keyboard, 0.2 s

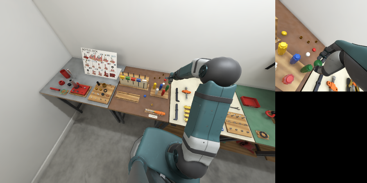R 307 687 546, -1 100 -6, 19 6 98, 20, tips 15 29 124, 21 65 125, 4 65 125. Base. Head 25 58. Camera 859, 0 84 54, 100 0 0

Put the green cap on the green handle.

> d1 f25 x15
